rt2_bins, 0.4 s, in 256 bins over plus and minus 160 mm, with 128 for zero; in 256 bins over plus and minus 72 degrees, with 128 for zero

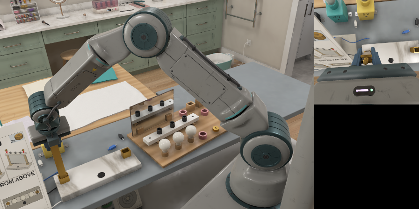R 623 302 181, 44 -12 -89, -26 -97 0, 24. Camera -158 560 759, 62 -59 -51, -71 -70 -5

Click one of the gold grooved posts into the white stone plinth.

0 128 128 120 128 128 128 255
